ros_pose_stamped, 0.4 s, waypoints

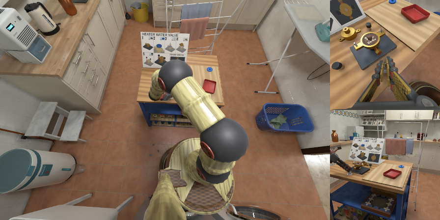R 585 137 54, 47 -44 -77, -68 -73 0, 6. Camera 38 195 956, 41 0 -91, 0 -100 0
pose: {position: {x: 0.5848, y: 0.1372, z: 0.0543}, orientation: {x: 0.874, y: -0.345, z: 0.318, w: 0.125}}
gripper: {position: 0.0062}

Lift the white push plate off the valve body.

pose: {position: {x: 0.5845, y: 0.1369, z: 0.0492}, orientation: {x: 0.875, y: -0.345, z: 0.317, w: 0.124}}
gripper: {position: 0.0183}
